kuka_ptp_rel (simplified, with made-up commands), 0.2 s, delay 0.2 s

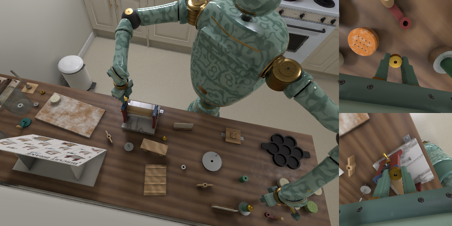R joints 82 41 -95 89 110 -94 147, 491 -229 169, 0 0 -100, -94 -34 0, 24. L joints 72 91 -117 89 105 -49 74, 243 595 49, 0 0 -100, 90 -43 0, 24. Torso joints 469. Base. Camera 709 300 1014, -36 -33 -87, -76 64 8

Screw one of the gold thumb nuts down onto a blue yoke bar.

R: PTP_REL {A1 0.25, A2 -0.23, A3 -0.30, A4 0.09, A5 -0.20, A6 -0.28, A7 1.49}
R: GRIP(39.0)
L: GRIP(0.3)
